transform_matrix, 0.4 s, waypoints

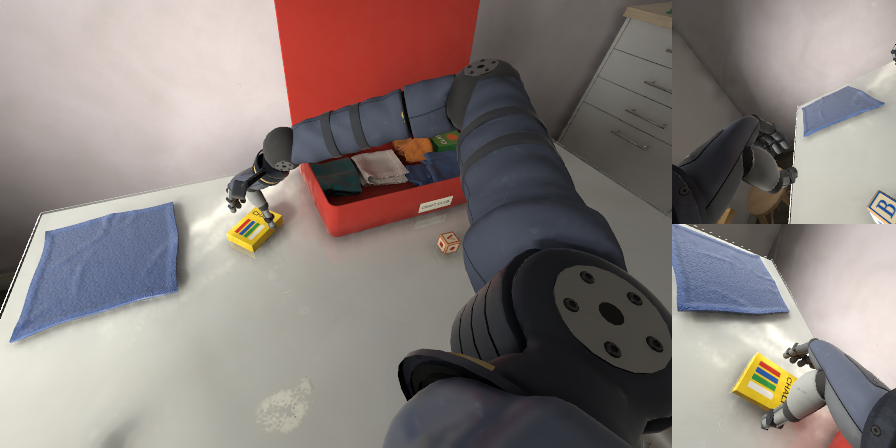R 600 -287 58, 0 0 -100, 97 26 0, 92, tips 15 -7 124, 21 100 125, 4 100 125, -13 101 122, -28 101 104. L 471 252 134, 41 -26 -87, -87 18 -46, 30, tips 15 -25 124, 21 -69 125, 4 -70 125, -13 -69 122, -28 -72 109. Base. Head -45 46. Camera 107 -57 558, 49 -49 -72, -71 -71 0
right matrix: -0.257 0.967 -0.001 0.600 0.967 0.257 0.001 -0.287 0.001 -0.001 -1.000 0.058; gripper: 0.092; thumb: 0.015 -0.007 0.124; index: 0.021 0.100 0.125; middle: 0.004 0.100 0.125; ring: -0.013 0.101 0.122; little: -0.028 0.101 0.104
left matrix: -0.277 -0.868 0.413 0.471 -0.949 0.180 -0.258 0.252 0.149 -0.463 -0.874 0.134; gripper: 0.030; thumb: 0.015 -0.025 0.124; index: 0.021 -0.069 0.125; middle: 0.004 -0.070 0.125; ring: -0.013 -0.069 0.122; little: -0.028 -0.072 0.109
base: 0.000 0.000 0.000
head: -0.784 0.803

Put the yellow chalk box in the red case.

right matrix: -0.256 0.967 -0.001 0.602 0.967 0.256 0.001 -0.287 0.002 -0.001 -1.000 0.021; gripper: 0.090; thumb: 0.015 -0.006 0.124; index: 0.021 0.099 0.125; middle: 0.004 0.099 0.125; ring: -0.013 0.100 0.122; little: -0.028 0.099 0.105
left matrix: -0.277 -0.868 0.413 0.471 -0.949 0.180 -0.258 0.251 0.149 -0.463 -0.874 0.134; thumb: 0.015 -0.024 0.124; ring: -0.013 -0.070 0.122; little: -0.027 -0.072 0.109
